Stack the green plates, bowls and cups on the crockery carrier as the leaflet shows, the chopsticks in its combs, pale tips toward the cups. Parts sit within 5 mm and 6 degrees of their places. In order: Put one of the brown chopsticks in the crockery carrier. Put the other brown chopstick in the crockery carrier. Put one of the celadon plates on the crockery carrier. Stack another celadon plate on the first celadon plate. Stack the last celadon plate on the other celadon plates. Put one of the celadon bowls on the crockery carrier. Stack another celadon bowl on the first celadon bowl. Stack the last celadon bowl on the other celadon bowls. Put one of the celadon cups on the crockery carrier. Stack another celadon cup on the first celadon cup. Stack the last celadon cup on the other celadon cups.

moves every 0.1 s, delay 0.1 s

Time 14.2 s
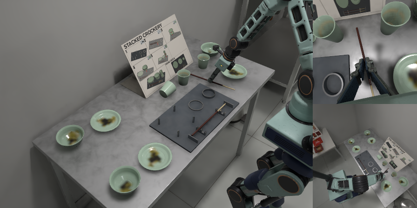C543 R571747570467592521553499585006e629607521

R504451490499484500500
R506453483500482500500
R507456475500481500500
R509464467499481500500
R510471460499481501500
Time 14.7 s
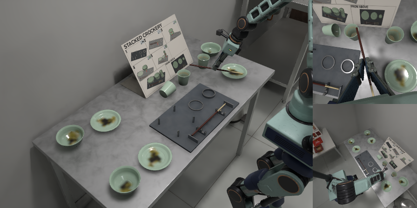C543 R574721560463592511526499597006e645594508

R508479453499480501500
R505486450499480500500
R502493448499481500500
R499498448499481500500
R494502449499481500500
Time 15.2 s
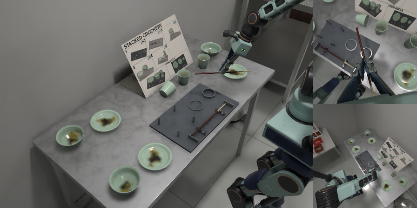C543 R577713534461592497490499600006e653588495

R490506449499481500500
R486511449499480500500
R484515454499481501500
R483520457499482501500
R483525460499482500500
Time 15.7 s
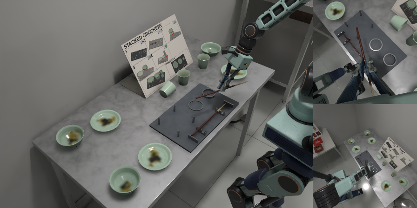C543 R569719507465592483455499589006e648590500

R483533464500481500500
R486537471500482500500
R491536478500484500500
R496531487500488500500
R499518494500493500500
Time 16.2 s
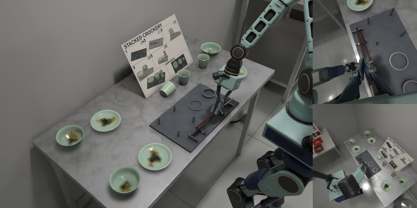C543 R562737491473592472428500570006e630602517

R500506499
R501499500501500500500
hold
R500501500
R500511499
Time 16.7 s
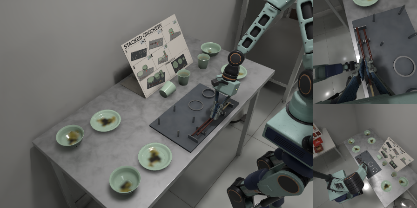C543 R562740490474592471426500567006e628603517

R500518499
R500514499
R500506500500501500510
R500501500500500500506
hold
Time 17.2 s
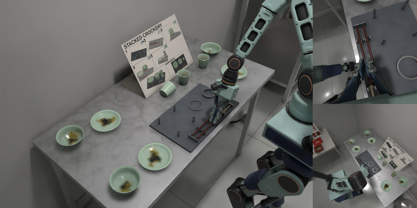C543 R562746489474592471426500568012e624607520

hold
hold
hold
R498485500499503500500
R494472501497505500500
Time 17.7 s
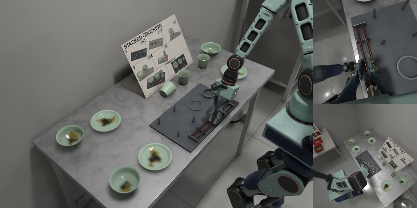C543 R562744490473592471427501568013e626605519

R487470502494509499500
R478477503490513499500
R471483503489515499500
R468488503489515499500
R468491503489515499500e492512510
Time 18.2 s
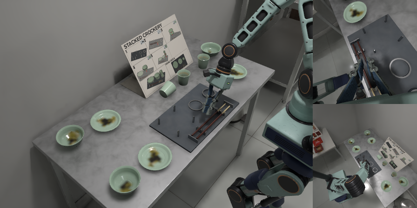C543 R550732491468587463445514582013e630605520

R467493504489515499500e490513510
R467495503489515499500e490515512
R466497503489515499500e489516512
R467498504490515500500e489515511
R467498504489515500500
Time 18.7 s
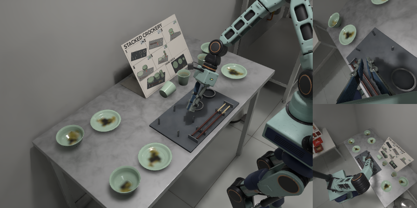C543 R531729493458580457470533590013e624613526

R467498505489515499500
R466499505490515499503
R467500503490515499500
R467500503490516499500
R467501504490516499500
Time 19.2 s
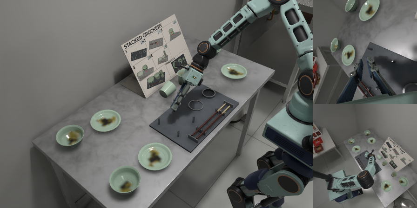C543 R513729495447572455497552586016e616622530

R467501505490515500500
R467501505490515500500
R466502505489515499500
R467503504490515499500
R468503504490515499500
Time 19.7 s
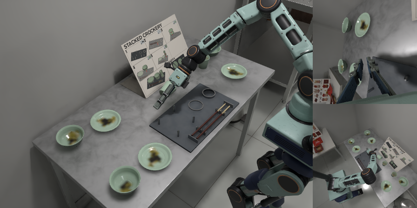C543 R494730498436564458521567571016e608632532

R468504504490515499500
R467505504490516499500
R467506504490515500500
R468507504490515500500
R468509505490515499500
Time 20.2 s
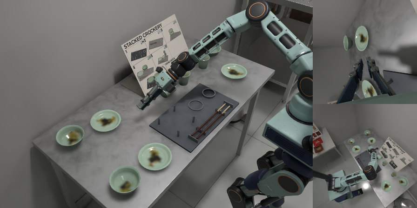C543 R476733501426558465539579547016e599643533

R469509504490515499500
R470513503490516499500
R472516504490516499500
R478517504491514500500
R485515502493510500500
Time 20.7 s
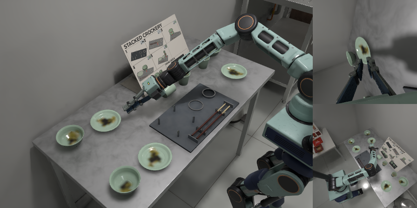C543 R461741503419554476551584519016e591657531

R492509501496506500500
R497503500
hold
hold
R495509499
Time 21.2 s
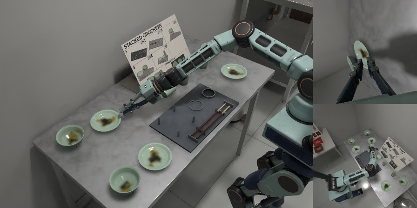C543 R459743503418553478551585513016e591662531

R490518499
R488517498
R490509497
R493504498
R496503499500500500484
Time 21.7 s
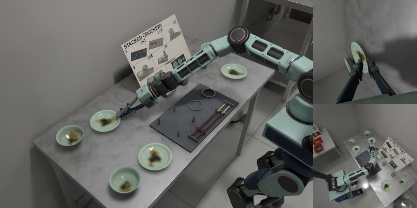C543 R454750502418553478551585514016e585668528

hold
R499500499
R499500499
hold
hold
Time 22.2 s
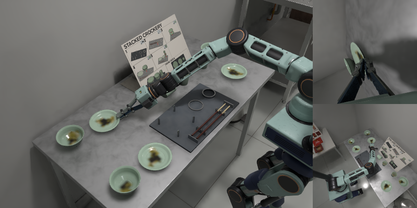C543 R453750502418553478551585514002e585668527

R502484500
R506467500500499500500
R519460500500498500500
R531464500500498500500
R541472500500497501500
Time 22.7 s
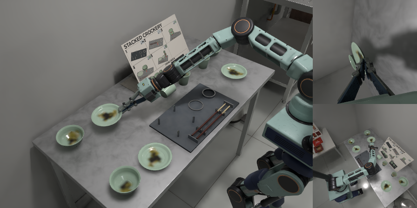C543 R461735502419553477551585515002e592654531

R548481499499496501500
R550488498499497501500
R552492498499497500500
R551496498500496500500
R552498499
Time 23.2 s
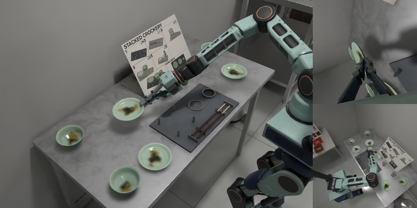C543 R488729501420553473550585518002e617649542

R552499499499497501500
R552501498499496501500
R551503498499496500500
R552504498500497500500
R551506498500497500500
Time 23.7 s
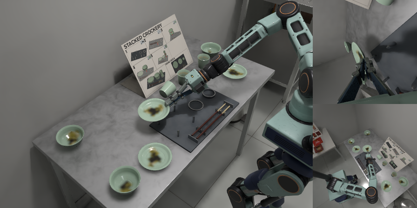C543 R517730500421553469549585520002e644649546

R549509499499497500500
R542513499499497501500
R532515499
R517510499500498500500
R505503499
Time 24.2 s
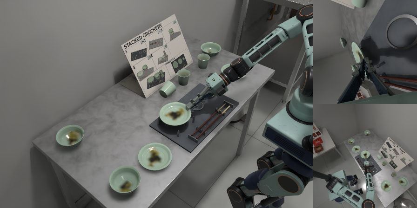C543 R536736500422552466548585521003e662652544

hold
hold
R500511501499500501500
R499522501498500502500
R499524501
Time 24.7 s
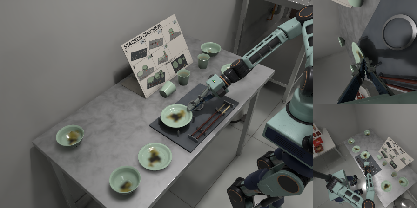C543 R536741500422551465547586521002e662657545

R501519500
R501512500
R500505500500500500510
R500501500500500500507
R500500500
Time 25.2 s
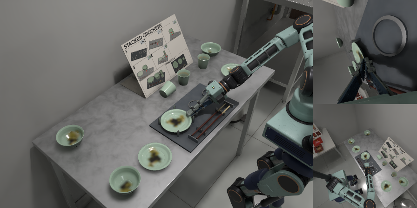C543 R536747500422551465547586520012e662663546

hold
hold
hold
R504500502
R507499503
R509496504500501500500
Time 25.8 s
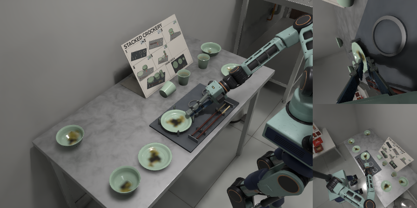C543 R537747500421551465547586520013e663663545

R510493507500502500500
R515487517500507500500
R521483527500512499500
R527485534500515499500
R529489540500517500500
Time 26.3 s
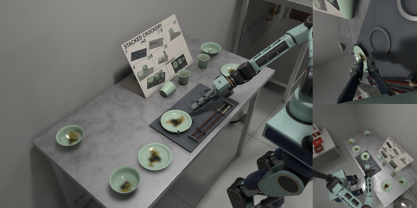C543 R546740509418552476550586514013e679657539

R532492541500517500500
R533494540500517500500
R534496539500518500500
R535497537500517500500e541508468
R537498536500517500500e538508466
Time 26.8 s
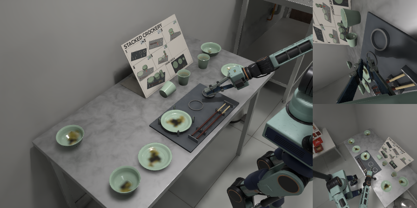C543 R565737531415552504552585497013e703658524

R539499536500518500503e535508465
R540499534500518500500e532508464
R542500533500518500500e529508463
R542502530500517499500e525510464
R542503529500517499500e523512464
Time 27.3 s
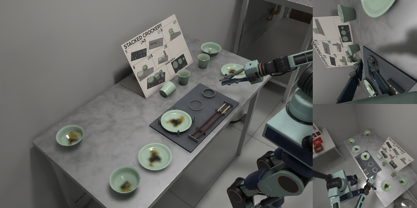C543 R587736550421552531548585480016e720662504

R545504528500517500500e519514463
R545505526501517500500e518514463
R545507526501518499500e515516466
R544508525500518499500e511519469
R538511522500516500500
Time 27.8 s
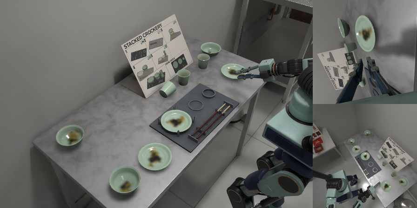C543 R612739564436553555540585465016e729670484

R528513516500512500500
R516509509500507499500
hold
hold
hold
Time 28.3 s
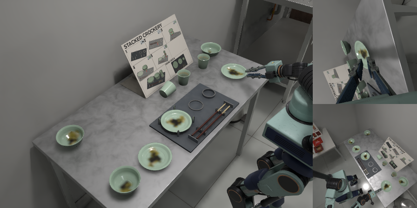C543 R623743570445553564535585460016e730676479

R496510504
R493519508
R492517510
R493510508
R496505505
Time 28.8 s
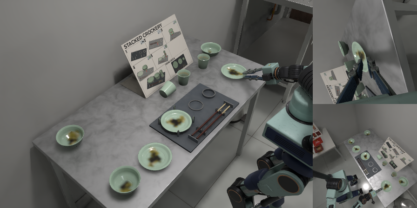C543 R620749573445553564535585460016e728683484

R498502503500500500484
R499501502
hold
hold
hold
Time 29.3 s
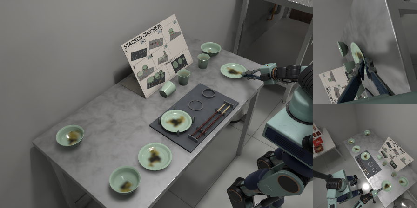C543 R619751575445553564535585460004e727684485

hold
hold
R497483498500497500500
R493467496500493500500
R482461490500489499500
R470465483500486500500e490451520
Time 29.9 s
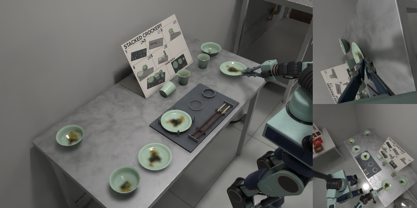C543 R617742573441554560538584462004e727667490

R461472478500484500500e486462523
R456480474500483500500
R456487472500483500500
R457491470500484500500
R456494467500483500500
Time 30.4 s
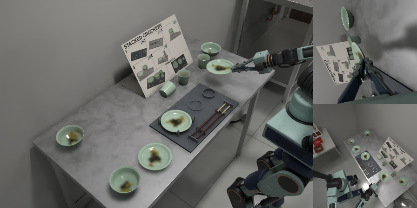C543 R594730560426555539549584475004e717650505

R458496467500484500500
R458497465500483500500
R460498463500483500500
R461500462500483500500
R462500461500484500500
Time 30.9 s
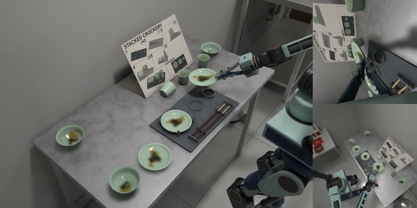C543 R571728541418556514555583492004e701644522

R465501461500484500500
R465502458500483500500
R467503458499484500500
R469505458499484499500
R469506457500483499500
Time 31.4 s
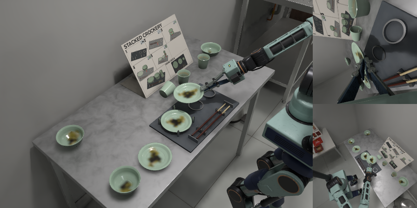C543 R551729518419557488556582509004e678641536

R470508458500484500500
R474511464500486500500
R481512474500489500500
R489508485500494500500
R497502496
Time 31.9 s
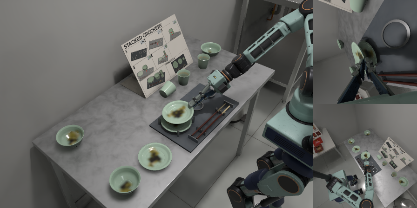C543 R537735500425558467553582523004e657643543

hold
hold
R499507501
R499514502500500501500
R499517501
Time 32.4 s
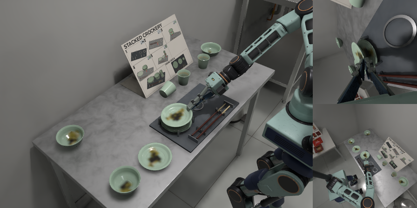C543 R536737500425558467553582524004e657647544

R500514501
R500508500
R500504500500500500510
R500501500500500500507
hold
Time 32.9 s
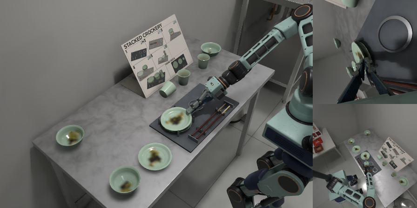C543 R536743500425557467552582524010e656652545

hold
hold
hold
R504500502
R508499503
R508496504
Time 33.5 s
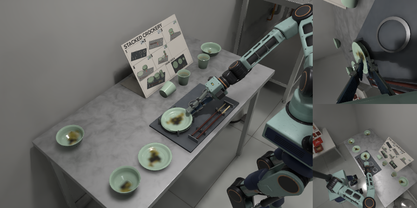C543 R538742500425557467552582524013e658651545

R504491502
R491482497500501500500
R477475491500502501500
R466477483499502501500
R460483478499503501500e467509506
